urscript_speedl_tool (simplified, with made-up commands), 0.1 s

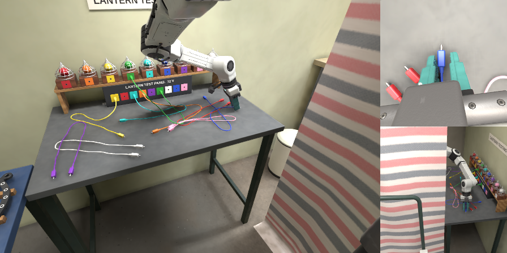R 231 470 879, 36 93 9, 22 0 -98, 22. Base. Camera 1309, 1 56 83, 100 -1 0

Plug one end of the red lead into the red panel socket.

speedl(in_tool([0.026, -0.021, -0.092, 0.10, -0.01, -0.25]), a=5)
rq_move(196)
set_base([0.000, 0.000, 0.00])
